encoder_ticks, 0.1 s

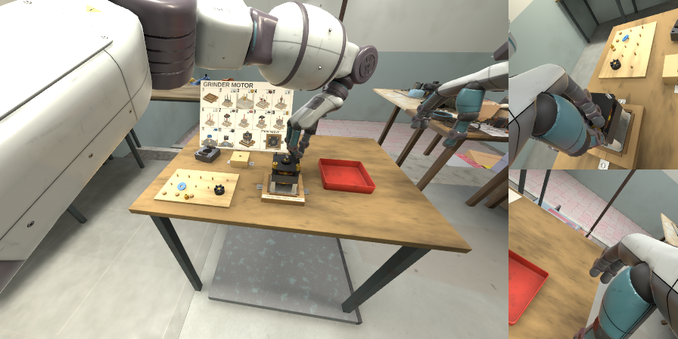R joints -12 105 64 108 83 -70 37, 727 -449 219, -1 0 -100, 100 -5 -1, 90, tips 22 3 153, 34 113 155, 9 113 154. L joints 148 -1 -112 68 125 -116 -170, 728 -100 141, 0 0 -100, 61 -79 0, 0, tips 23 -48 153, 34 -71 155, 9 -65 153. Torso joints 277. Base. Head 4 38. Camera 265 6 419, 79 6 -61, 7 -100 0
1909,3244,2774,3279,2989,1247,2469,90,22,3,153,34,113,155,9,113,154,3733,2033,774,2817,3476,733,114,0,23,-48,153,34,-71,155,9,-65,153,277,0,0,2048,2097,2479

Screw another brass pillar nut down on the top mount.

1909,3244,2774,3279,2989,1247,2469,90,22,3,153,34,114,155,9,113,154,3733,2034,773,2818,3475,734,116,3,23,-46,154,34,-74,155,9,-68,153,277,0,0,2048,2096,2479
